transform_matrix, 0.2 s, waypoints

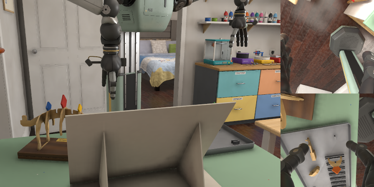R 275 -431 205, -2 1 -100, -83 56 2, 68, tips 0 -44 145, 23 99 133, 0 42 147, -23 102 129. L 424 349 371, 0 0 -100, 0 -100 0, 126, tips 0 76 145, 23 -74 147, 0 -74 147, -23 -74 147. Base. Camera 1003 -1040 439, -67 71 -25, 72 69 1
right matrix: -0.563 -0.826 -0.015 0.275 -0.826 0.563 0.010 -0.431 0.000 0.019 -1.000 0.205; gripper: 0.068; thumb: 0.000 -0.044 0.145; index: 0.023 0.099 0.133; middle: 0.000 0.042 0.147; ring: -0.023 0.102 0.129
left matrix: 1.000 0.000 -0.002 0.424 0.000 -1.000 0.001 0.349 -0.002 -0.001 -1.000 0.371; gripper: 0.126; thumb: 0.000 0.076 0.145; index: 0.023 -0.074 0.147; middle: 0.000 -0.074 0.147; ring: -0.023 -0.074 0.147
base: 0.000 0.000 0.000

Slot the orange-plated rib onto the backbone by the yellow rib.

right matrix: -0.534 -0.846 -0.008 0.294 -0.846 0.534 0.002 -0.384 0.002 0.008 -1.000 0.196; gripper: 0.069; thumb: 0.000 -0.045 0.145; index: 0.023 0.102 0.129; middle: 0.000 0.043 0.147
left matrix: 1.000 0.000 -0.001 0.424 0.000 -1.000 0.000 0.349 -0.001 0.000 -1.000 0.371
